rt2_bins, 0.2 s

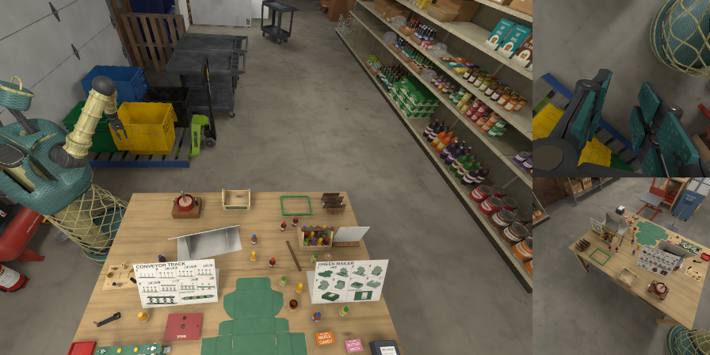R 518 -46 209, -1 0 -100, -86 50 1, 32. Base. Camera -353 -1770 1518, 61 26 -75, 45 -89 6

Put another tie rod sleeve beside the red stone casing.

0 128 128 128 128 128 128 182 77 128 128
